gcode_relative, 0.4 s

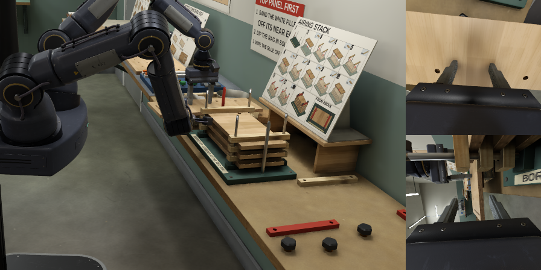R 471 130 93, 8 98 -17, 7 -18 -98, 64. L 543 296 82, 1 0 -100, -94 -34 -1, 65. Base. Camera 408 -1398 606, 9 93 -36, 100 -6 8

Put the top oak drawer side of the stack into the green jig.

T1 G91 G1 X0.1 Y0.6 Z-0.5
T2 G91 G1 X-33.8 Y-24.4 Z2.0 A0.0 B0.0 C0.0 S66.0
